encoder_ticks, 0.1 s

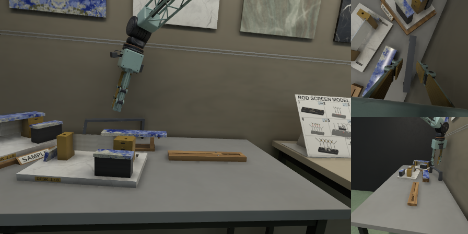R joints 52 69 44 14 59 -75, 777 -841 1019, 26 1 -97, 28 -96 6, 52. Torso joints 266. Camera 627 94 1151, -12 -97 -19, -99 11 7
2639,2829,2554,2209,2718,1193,52,266

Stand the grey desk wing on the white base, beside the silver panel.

2643,2834,2564,2228,2693,1173,52,266
